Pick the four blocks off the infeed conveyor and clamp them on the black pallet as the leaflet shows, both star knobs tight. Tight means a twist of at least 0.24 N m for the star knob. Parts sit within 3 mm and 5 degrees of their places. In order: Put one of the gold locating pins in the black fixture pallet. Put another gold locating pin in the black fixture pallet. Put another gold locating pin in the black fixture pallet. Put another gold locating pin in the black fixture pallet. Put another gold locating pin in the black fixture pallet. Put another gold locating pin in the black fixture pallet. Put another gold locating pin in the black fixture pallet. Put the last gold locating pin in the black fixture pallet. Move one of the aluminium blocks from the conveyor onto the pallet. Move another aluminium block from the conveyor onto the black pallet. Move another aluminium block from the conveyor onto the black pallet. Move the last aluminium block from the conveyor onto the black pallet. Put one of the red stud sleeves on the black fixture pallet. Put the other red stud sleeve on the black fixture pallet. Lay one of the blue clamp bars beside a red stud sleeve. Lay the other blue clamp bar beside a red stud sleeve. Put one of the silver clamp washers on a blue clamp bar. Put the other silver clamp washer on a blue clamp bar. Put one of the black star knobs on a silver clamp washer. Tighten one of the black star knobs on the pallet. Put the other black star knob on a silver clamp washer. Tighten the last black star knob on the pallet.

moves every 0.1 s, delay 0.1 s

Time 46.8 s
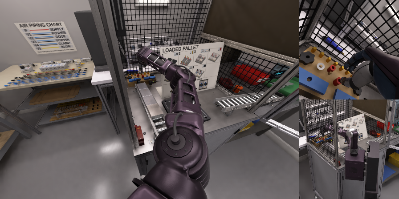C544 R490589422499598518491482598020t513523604i520556606m506556605r491534555l482533550e537561340 E440543

R517506517504518500500
R516506517504518500500
R515506516504517500500
R514505515504515499500
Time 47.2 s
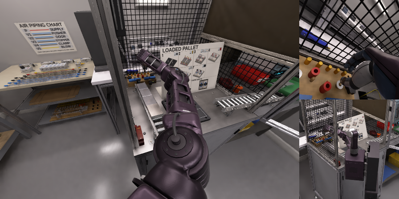C544 R499593431505597523520476595020t513523604i520556606m506556605r491534555l482533550e530564341 E440543

R512504512504512499500
R508503507503509500500
R504501503
hold
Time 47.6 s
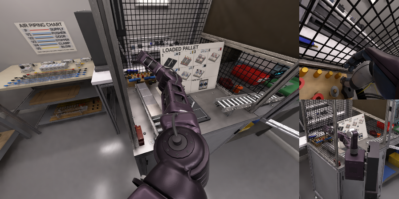C544 R502594435509596526532473591020t513523604i520556606m506556605r491534555l482533550e525564342 E440543

hold
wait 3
R501499497500501500500
hold
hold
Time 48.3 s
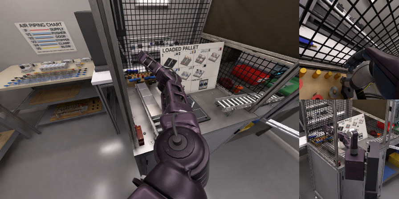C544 R503594435509596526533473590020t513523604i520556606m506556605r491534555l482533550e524564342 E440543

hold
R499504502
R498508506
R498510505
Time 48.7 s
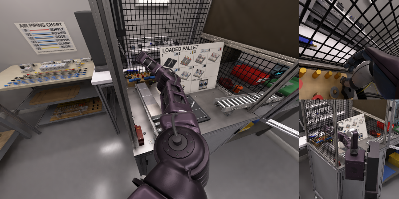C544 R502596436509596526533473590020t513523604i520556606m506556605r491534555l482533550e521565342 E440543

R499510502
R501509500
R501508498
R500504498
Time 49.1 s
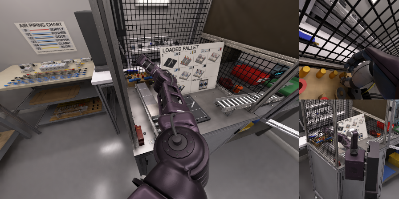C544 R502601437509596526533473590020t513523604i520556606m506556605r491534555l482533550e520566342 E440543

hold
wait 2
Rt500505500i499494500m500496500
hold
Ri500494500m500496500
